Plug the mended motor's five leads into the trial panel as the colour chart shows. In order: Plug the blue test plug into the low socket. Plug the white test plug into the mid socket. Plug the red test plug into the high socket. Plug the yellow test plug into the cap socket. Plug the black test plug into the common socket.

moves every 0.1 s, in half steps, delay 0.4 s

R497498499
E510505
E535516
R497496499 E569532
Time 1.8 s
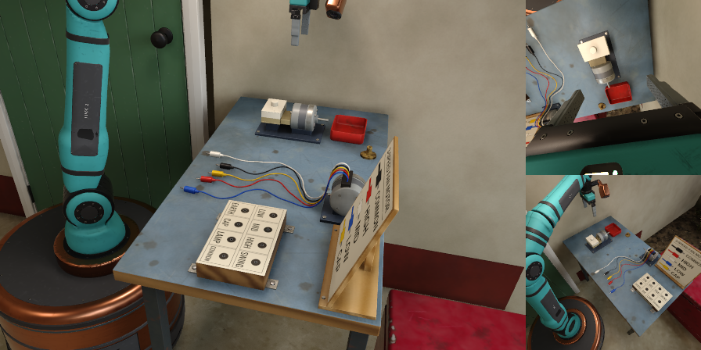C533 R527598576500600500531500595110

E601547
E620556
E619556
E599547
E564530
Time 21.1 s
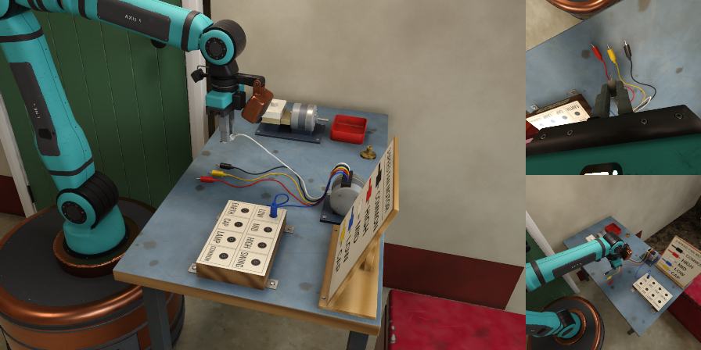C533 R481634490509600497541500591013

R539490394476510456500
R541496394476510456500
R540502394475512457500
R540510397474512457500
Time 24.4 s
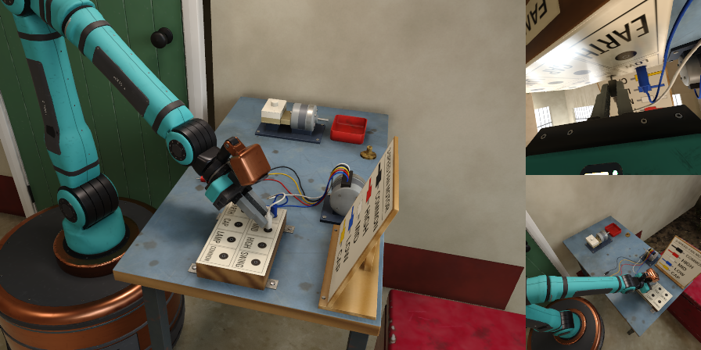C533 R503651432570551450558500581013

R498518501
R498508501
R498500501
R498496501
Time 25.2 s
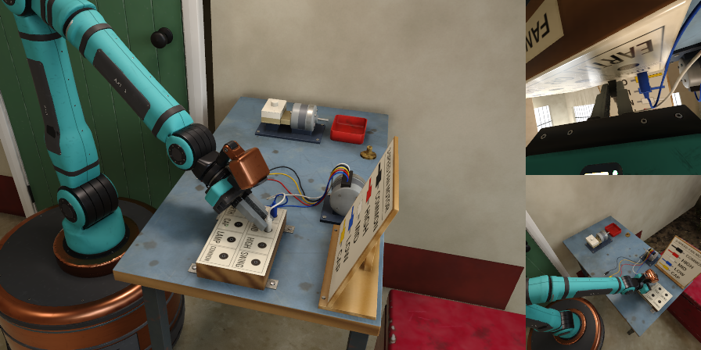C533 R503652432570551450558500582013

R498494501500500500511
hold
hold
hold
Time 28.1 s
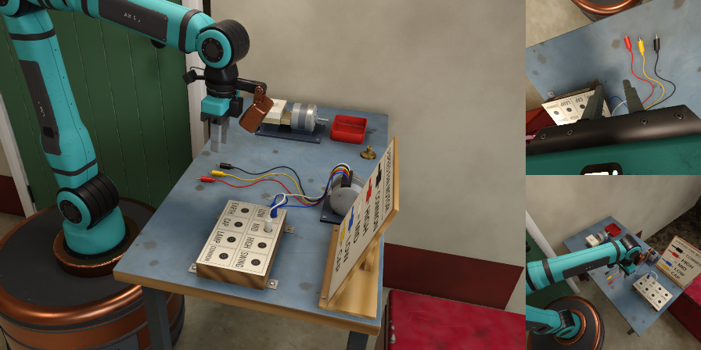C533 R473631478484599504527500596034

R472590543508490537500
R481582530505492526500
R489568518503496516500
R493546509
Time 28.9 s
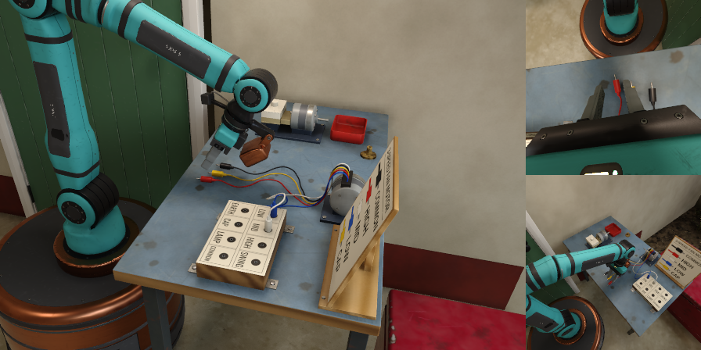C533 R466654491448585508515500599034

R496510501500500500488
R494522501
R494532501
R496534501
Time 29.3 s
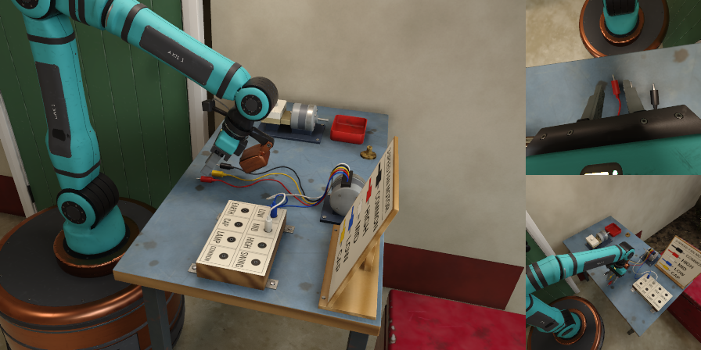C533 R466655491448585508515500599034

R496532503
R496526503
R496518503
R498510500
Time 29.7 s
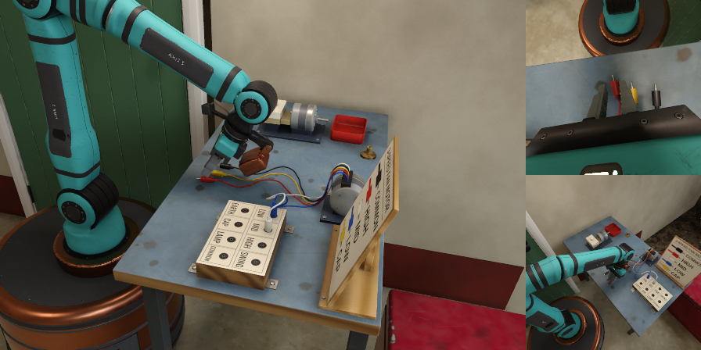C533 R465659491447585508515500599022

hold
hold
hold
R498498500500498500478
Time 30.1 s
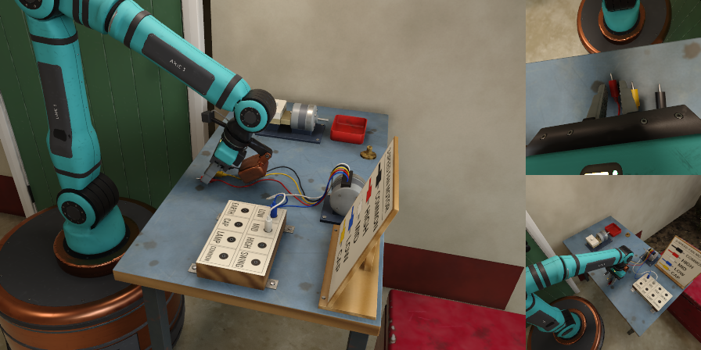C533 R465663491447585508515500599022

hold
hold
hold
hold
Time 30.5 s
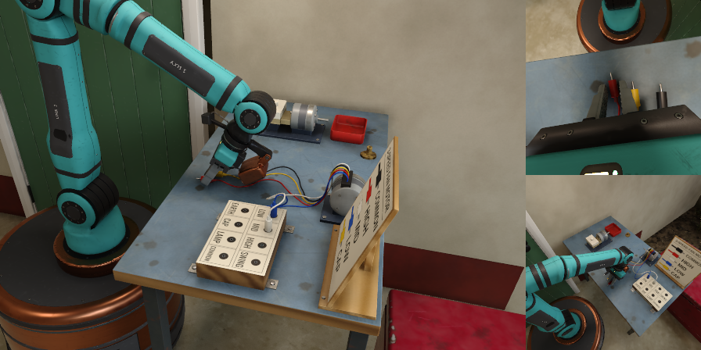C533 R465663491447585508515500599020

hold
R500476498499502494500
R503454492498504488500
R509424479497506476500
R517410463495510464500
R522408450491514457500
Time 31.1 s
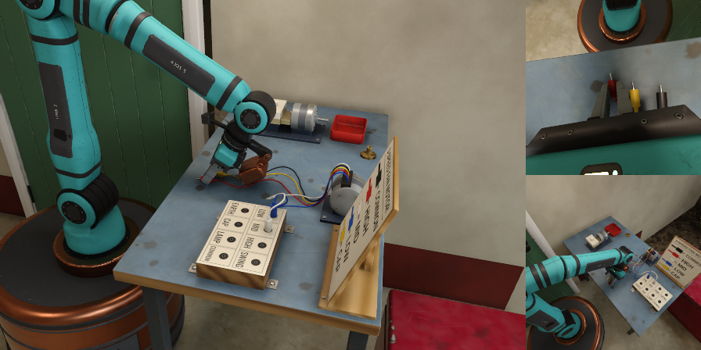C533 R465663491447585507514500599013

R527414443490518455500
R530426437489520455500
R532436433488520456500
R534444430485522456500
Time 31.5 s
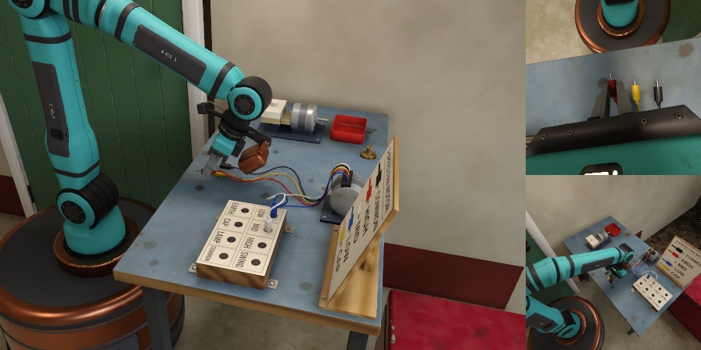C533 R467652487459591508518500598013

R534450430483522455500
R534456428482522455500
R534460427482522455500
R535464424482522458500
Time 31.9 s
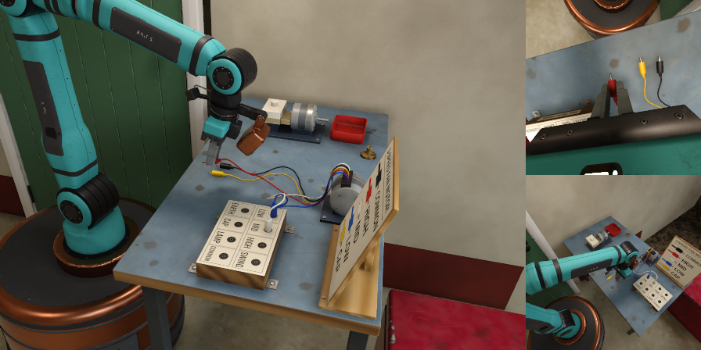C533 R472641477484599505529499596013

R537470424480522458500
R537474423476520458500
R538478423475520459500
R539482420473518458500
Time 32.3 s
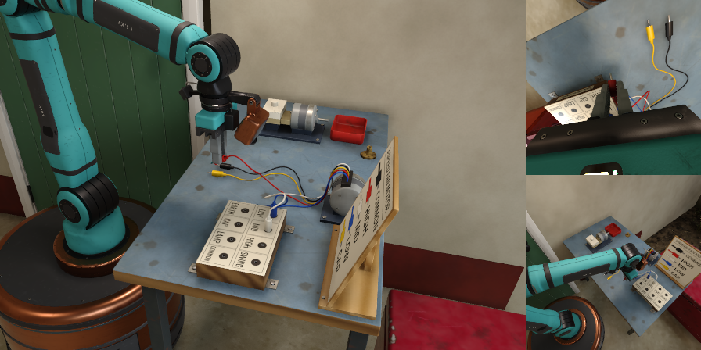C533 R477634466508600497540500592013

R539486418475518459500
R539494418472516458500
R540500418471514459500
R541508417469512458500
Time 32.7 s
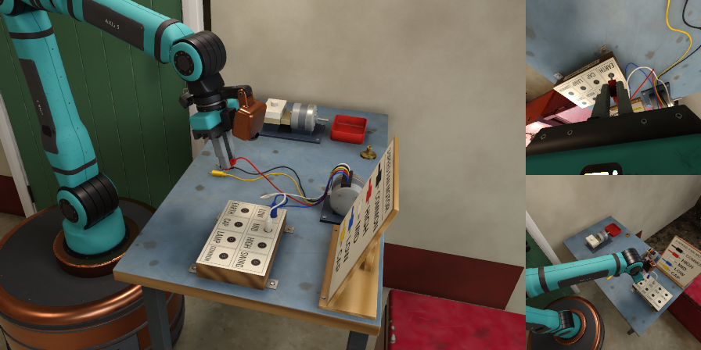C533 R483630453529594483551500586013

R539516416469510459500
R539528417468508459500
R538542420469508461500
R533556432473506465500
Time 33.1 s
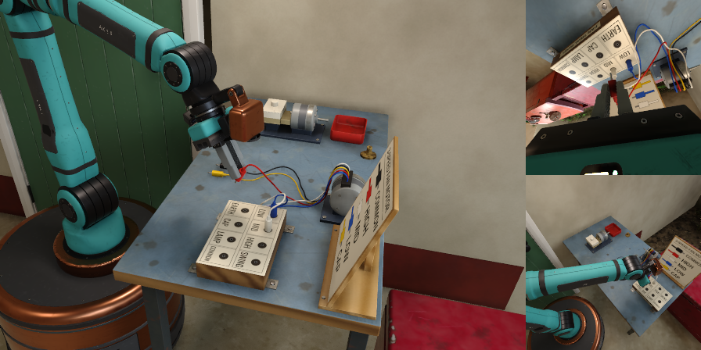C533 R490629440547582467558500581013

R528566445478506472500
R517568464485504481500
R508558478
R502542490
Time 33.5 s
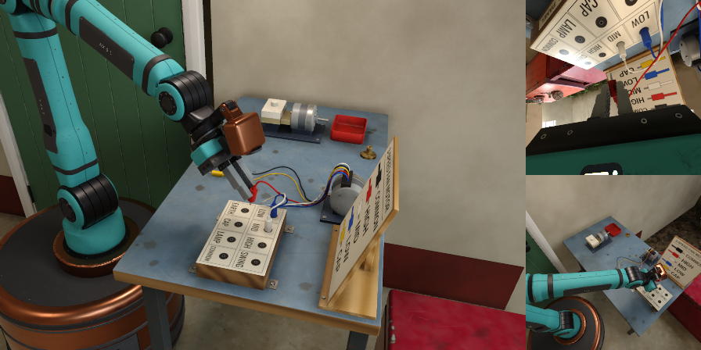C533 R497633426561563452562500579013

R500526497
hold
R498506501
hold
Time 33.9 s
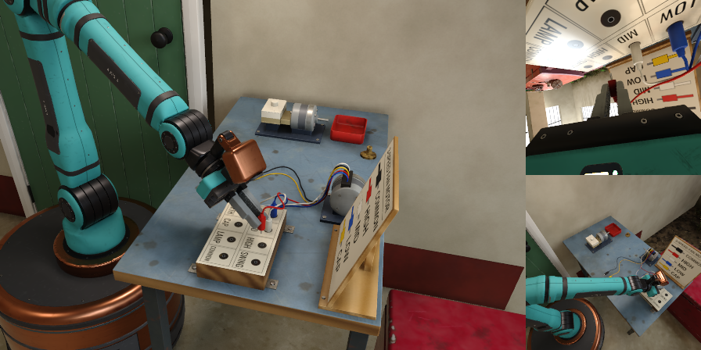C533 R500644420566552446564500577013

hold
hold
R498502501
R500506503
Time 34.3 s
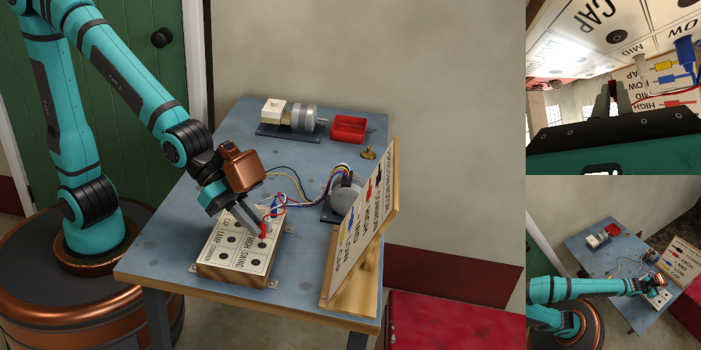C533 R500646420566552446564500577013

R501510502
R501510502
R498510501499500498500
R498512501
R498518501
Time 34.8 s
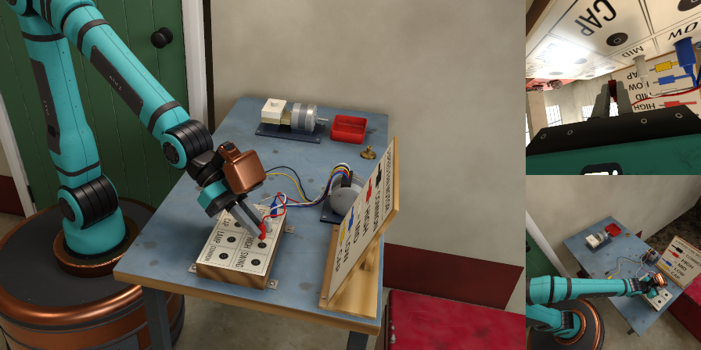C533 R500647420566552446564500577013

R498522501
R498526501
R498526501
R498528501
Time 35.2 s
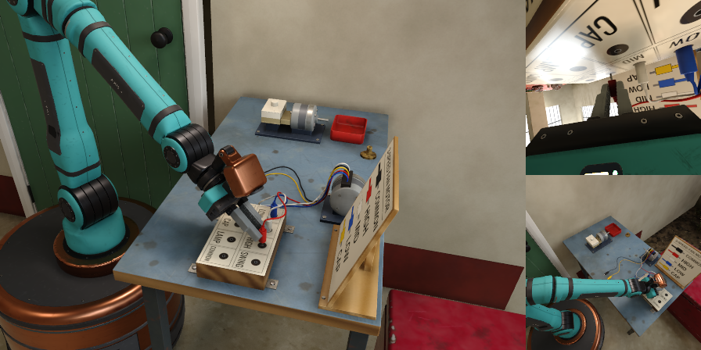C533 R500649420566552446564500577013

hold
R497520500
R498518501
R498508501
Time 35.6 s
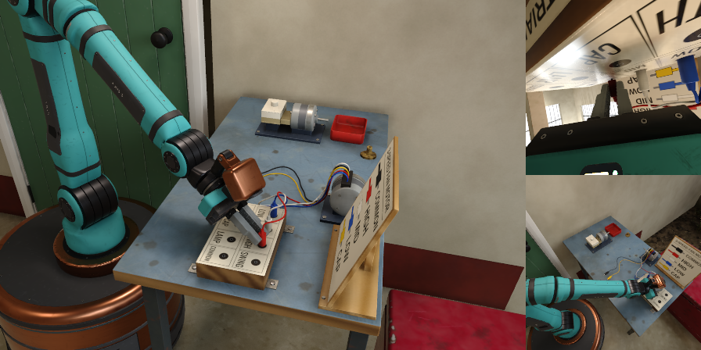C533 R500652420567550445564500577013

R498500501
R498496501
R498494501
hold
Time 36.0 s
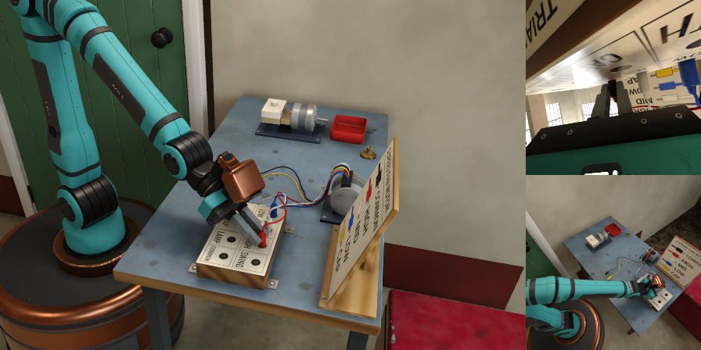C533 R500652420567549445564500577013

hold
R498494501500500500511
hold
hold
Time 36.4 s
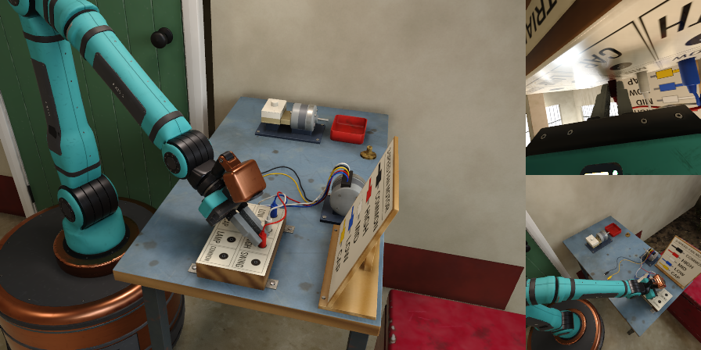C533 R500652420566552446564500577013

hold
R497494503
R488480510503500503500
R479460522505498506500
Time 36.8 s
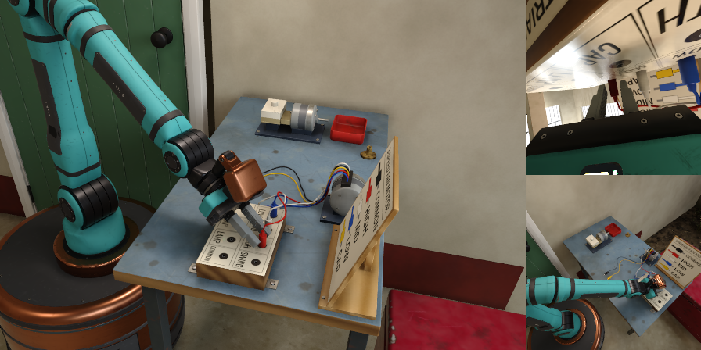C533 R500652420566552446564500577024

R467436542514498517500
R463420562522496526500
R461420576526494535500
R461426583529492539510
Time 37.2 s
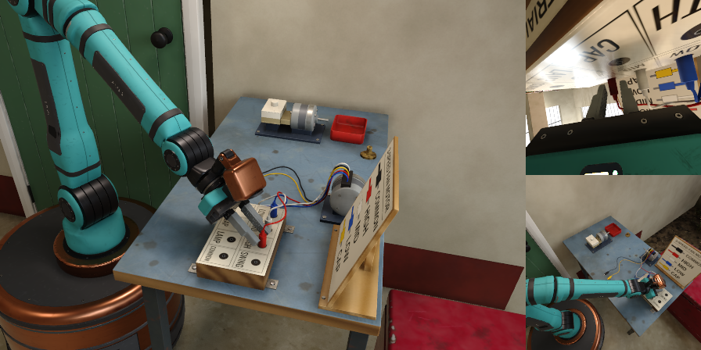C533 R499650421565553446563500577024

R465440584529490540500
R468448586531490540500
R469458586531488542500
R472466587530486540500
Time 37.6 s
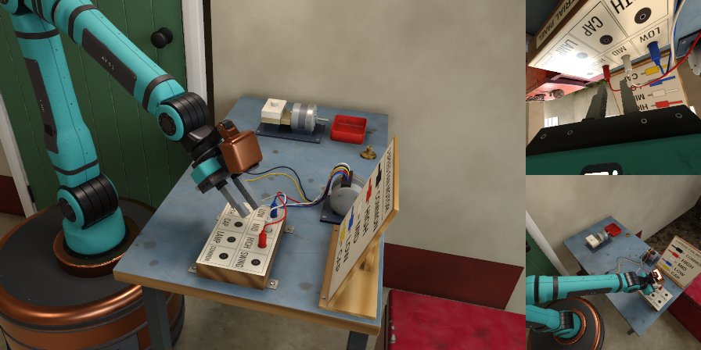C533 R493638432557569456561500579029

R471474587527486542500
R472480587527484542500
R473486587526484543500
R473492585526484542500
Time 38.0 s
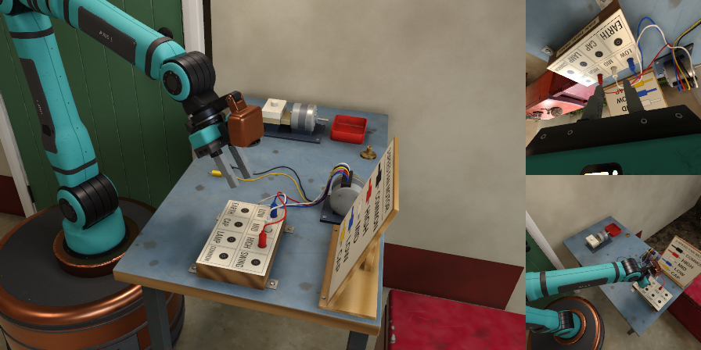C533 R489630445542586471556500583034

R474498585525484543500
R475504585525482544500
R475510584522482545500
R475516584520482544500
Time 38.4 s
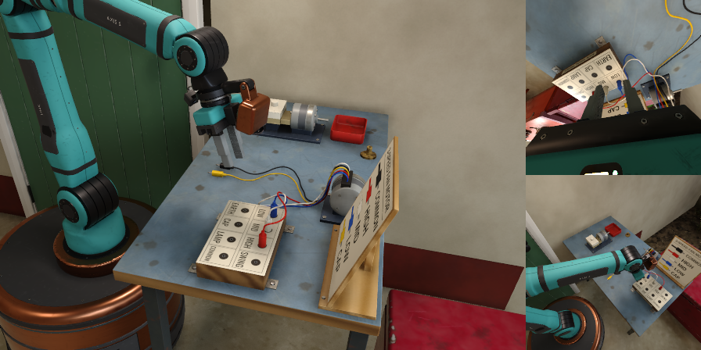C533 R484628459522597487549501587034

R473522583519482544500
R474528584519482544500
R473540582519480546500
R475550580518480547500
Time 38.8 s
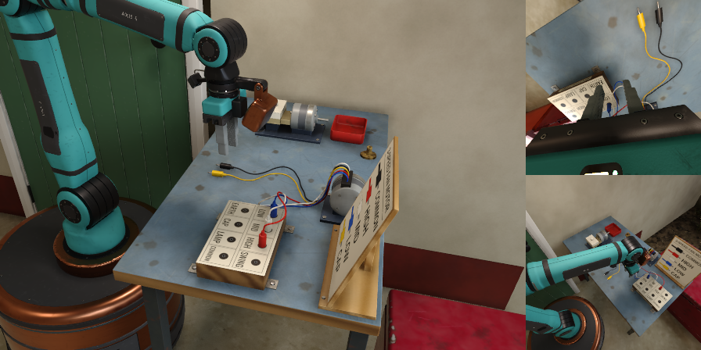C533 R480629472499600500540501591034

R475564579514482546500
R475576573513484546500
R479586562512486540500
R484588548509488533500
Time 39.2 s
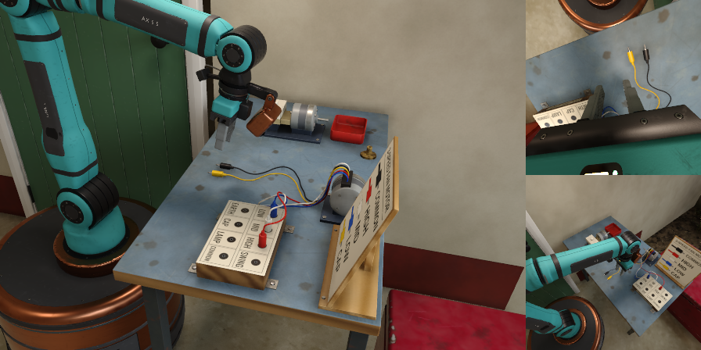C533 R476634485474596508530500595034

R489576531
R494558518504496509500
R495534507
hold
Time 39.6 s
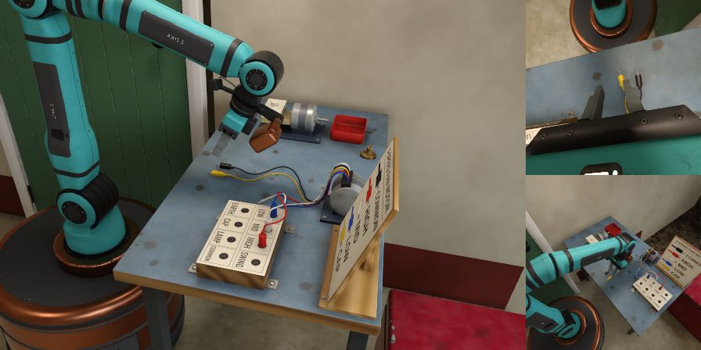C533 R473647496452587510522501598034

R498506500
hold
hold
hold
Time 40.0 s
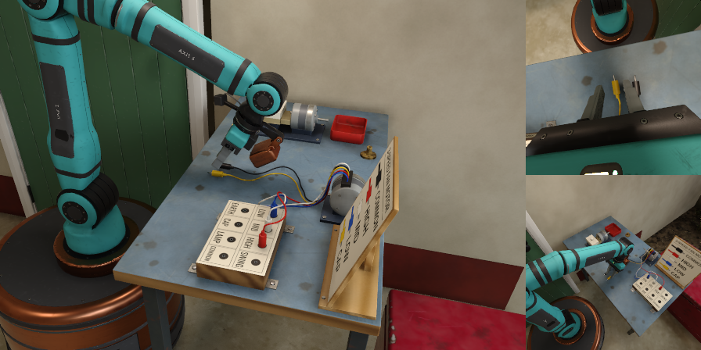C533 R472655498448585511520500598034

R498508500
R496520503500502500500
R496532503
R496536503500504500500
R496532501
R496526501
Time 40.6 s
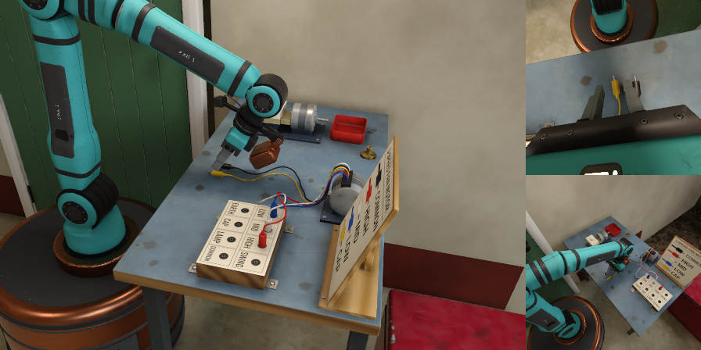C533 R472656498448585511520500598034

R498518500
R498510500
hold
hold
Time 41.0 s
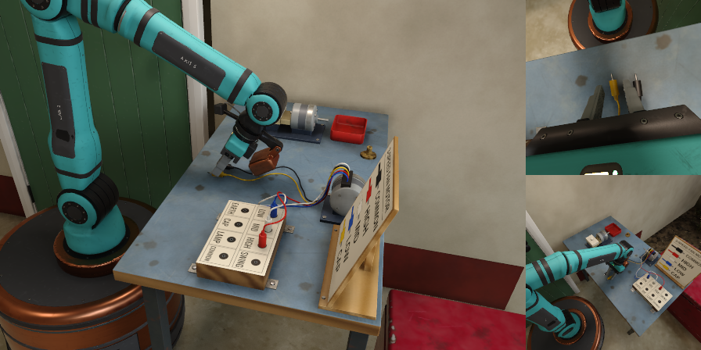C533 R471661498448585512522500598034

R498498500500500500466
hold
hold
hold
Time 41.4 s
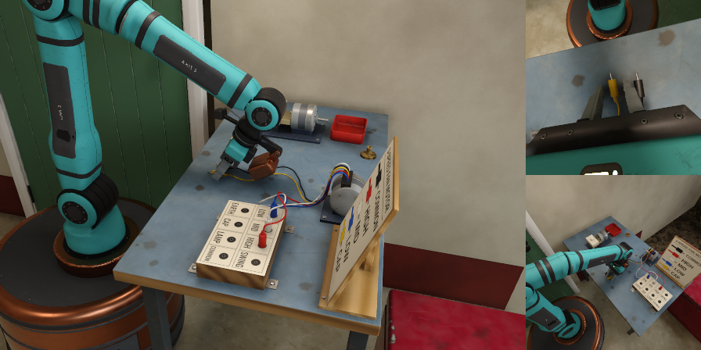C533 R471663498448585512522500598034

hold
hold
R500478498499500494500
R501454494497502488500
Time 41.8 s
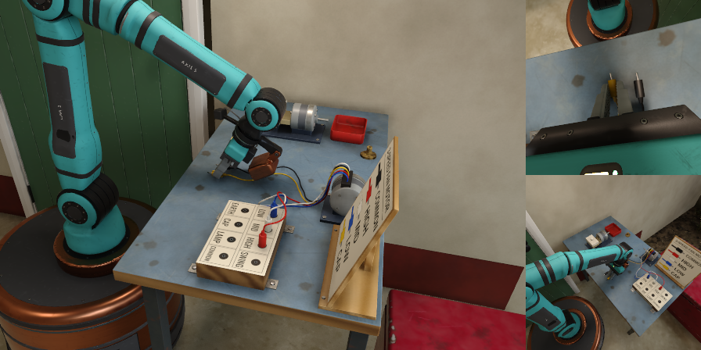C533 R471663498448585512522500598013

R504426481493504477500
R505408468490508465500
R508408457488512458500
R510414448487514456500
R512426445486514454500
R514436440485514456500
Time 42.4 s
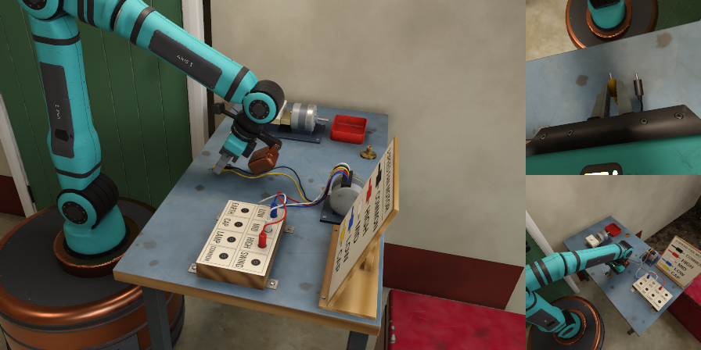C533 R472655496457590511524500597013

R515442439484514455500
R515448436483516455500
R515454435482516455500
R516460434481516456500
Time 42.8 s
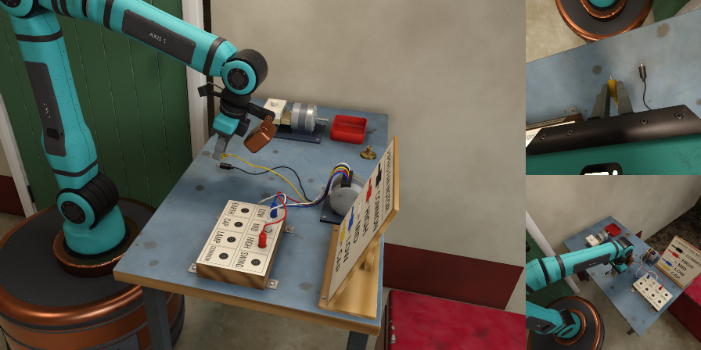C533 R474642487481598506532500595013

R516464433480516456500
R516468432479516457500
R517474431478514457500
R518478431477514458500
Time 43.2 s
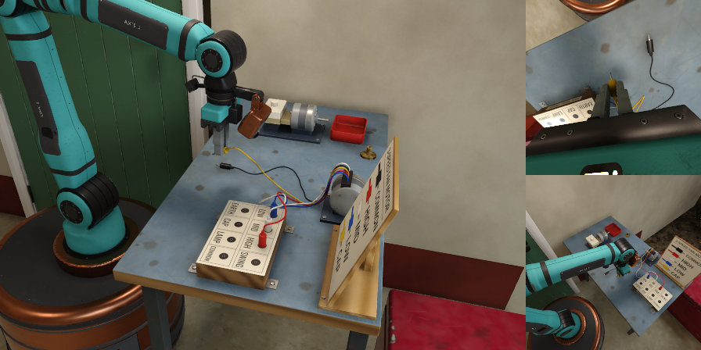C533 R476635478503600499539500592013

R518484430475514456500
R517488430475514457500
R517494428474514457500
R517502430473512458500
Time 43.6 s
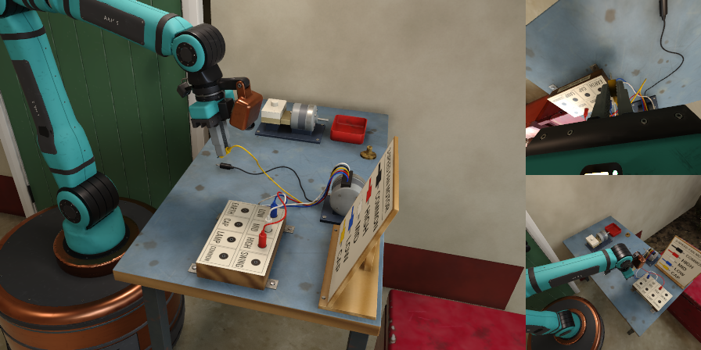C533 R479630467525596487546499589013

R517508429472512458500
R517518430471510459500
R516530430471510459500
R516542434471510461500
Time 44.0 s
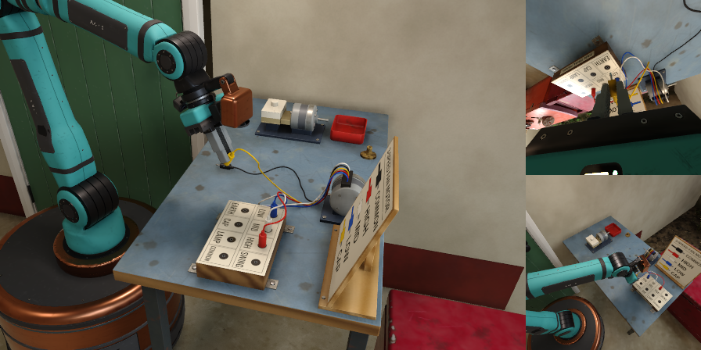C533 R482628456545585472553499585013

R513556442474510467500
R511566453479508474500
R506566468487504482500
R503558480493502490500
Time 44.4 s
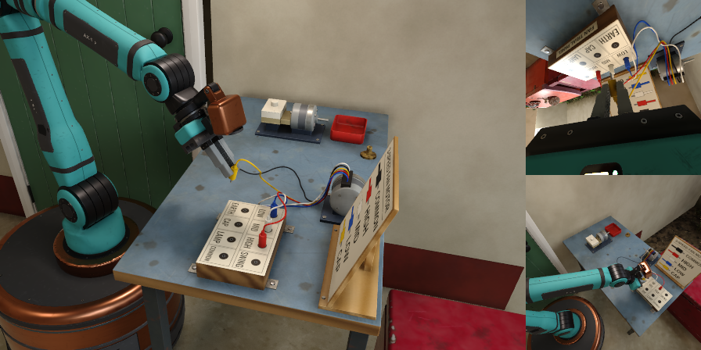C533 R486631444560568458558500582013

R498540491
R498528497
hold
hold
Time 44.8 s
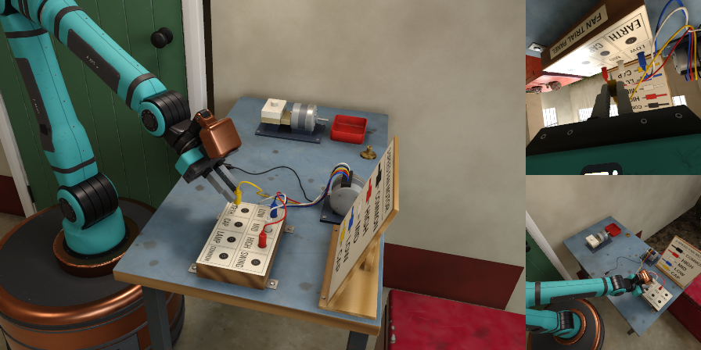C533 R488641437567553449561500579013

hold
hold
R501500502
R502500503499500498500
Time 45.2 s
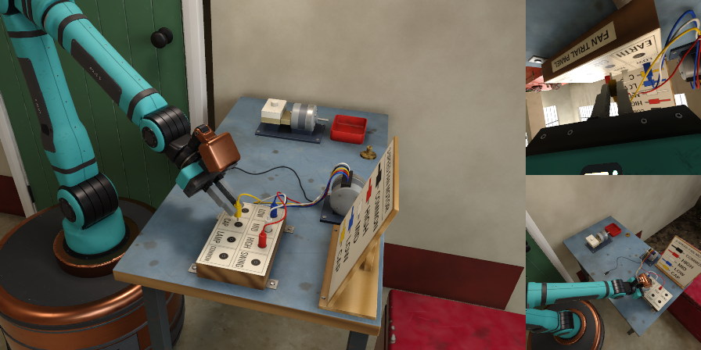C533 R487646436567552448561500579013

R502504503
R500506503
R498508501
R498508501
R498512501
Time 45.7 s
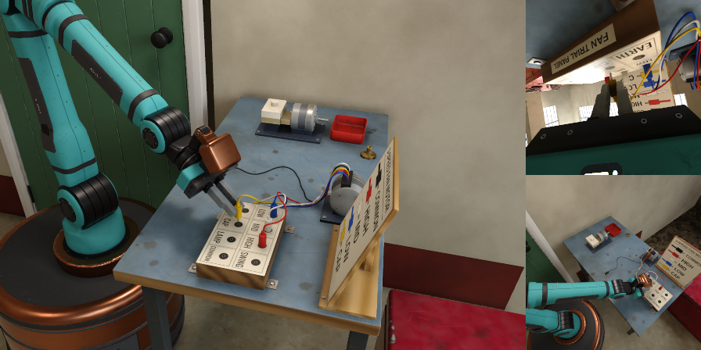C533 R488647436568552448561500579013

R498514501
R497518500
R498522501
R498526501
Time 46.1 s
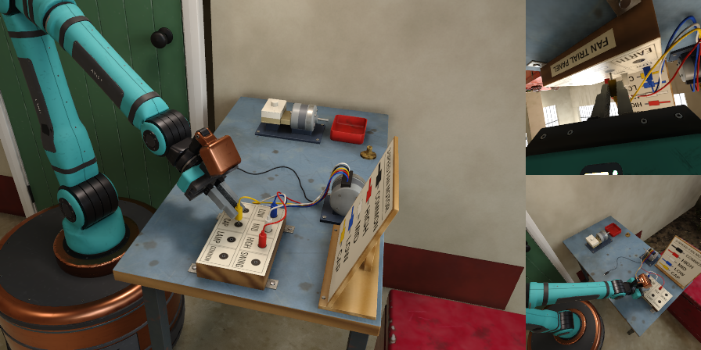C533 R488649436568552448561500579013

R498528501
R500528500
R500526500
hold
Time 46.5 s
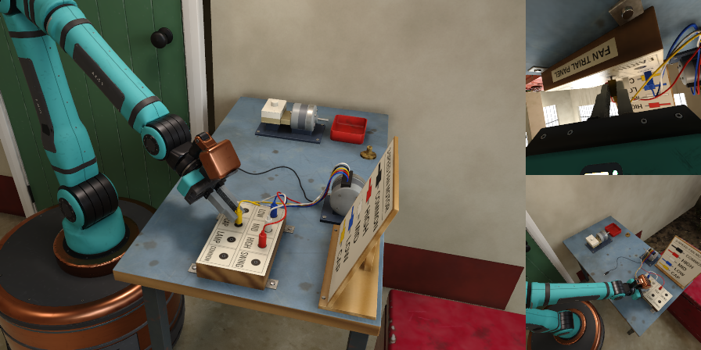C533 R488651436568550447561500579013

R498518501
R498508501
R498500501
R498496501
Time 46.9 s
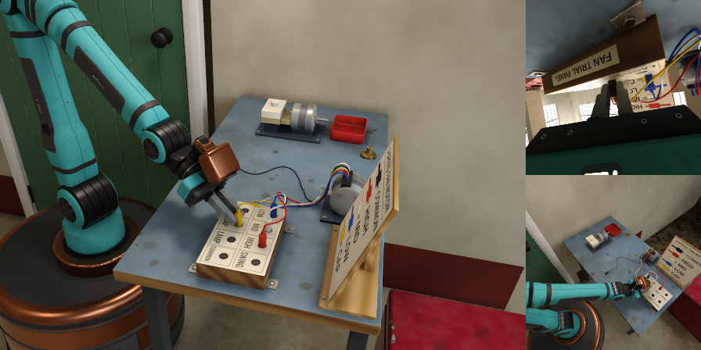C533 R488652436569549447561500579013

R498494501
hold
hold
R498494501500500500511
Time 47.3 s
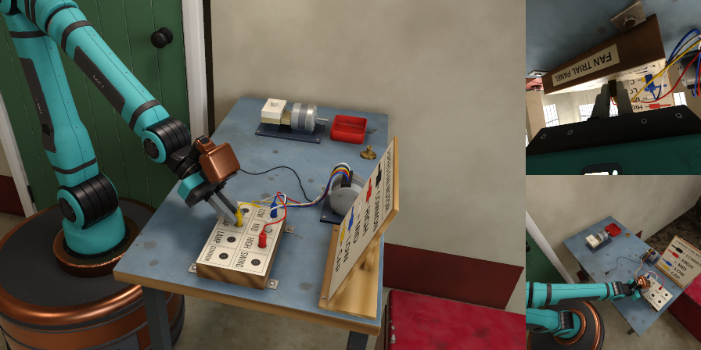C533 R488652436568551447561500579013

hold
hold
hold
R497496502
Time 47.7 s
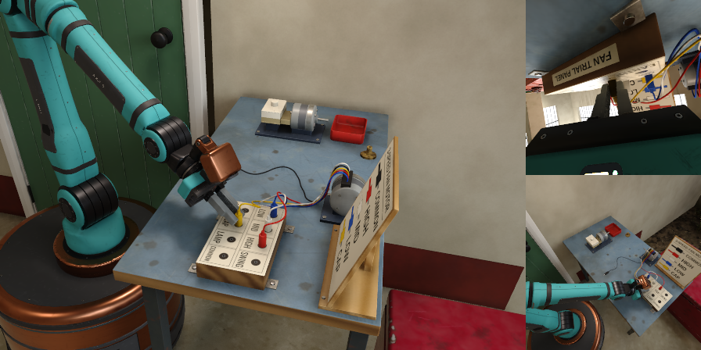C533 R488652436568552448561500579024

R490480510502500503500
R483460521505498506500
R475436539513496517500
R471422555521494527500
R472422569527492535500
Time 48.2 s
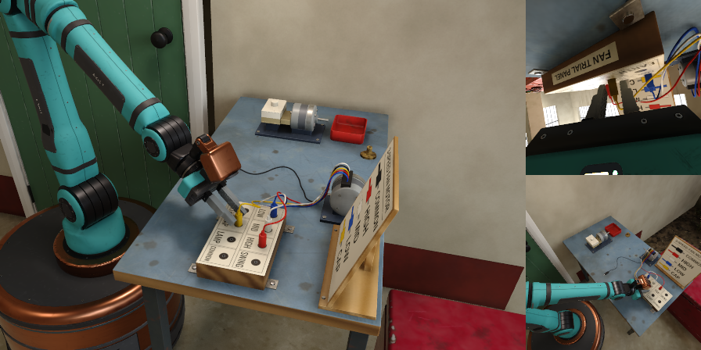C533 R488651436568552448561500579024

R476428572527492540510
R482440577527490540500
R486450576526490540500
R489458578528490541500
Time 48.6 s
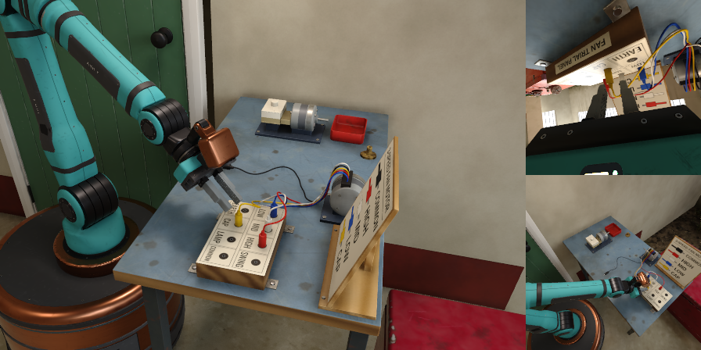C533 R484642442563562454559500581024

R491466576528490542500
R494474578527490542500
R493480578527488542500
R493486580526490543500
